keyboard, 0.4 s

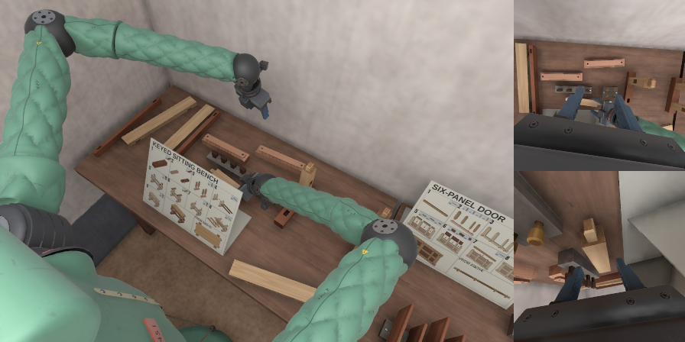R -78 1117 665, -51 74 43, -65 0 -76, 60. L 0 790 767, 18 96 20, 72 1 -70, 56. Base. Camera 1193, -1 83 55, 100 1 0

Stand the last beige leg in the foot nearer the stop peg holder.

R> a10 f31 w8
